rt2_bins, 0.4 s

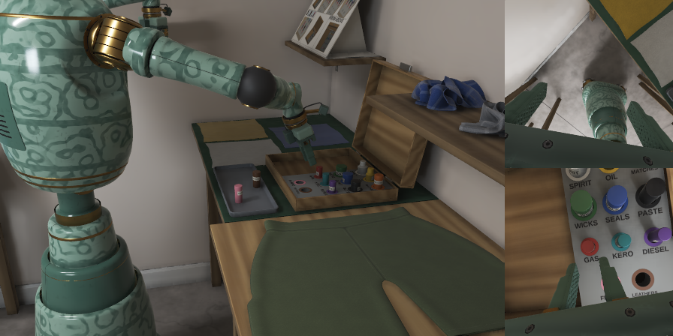R 538 -403 94, 31 -17 -94, -50 -87 0, 29. L 492 269 339, 0 0 -100, 0 -100 0, 110. Base. Camera -556 -1243 630, 66 65 -38, 70 -72 -1

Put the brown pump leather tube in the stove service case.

0 88 171 128 129 128 128 168 128 128 128 128 128 128 0 128 128 128
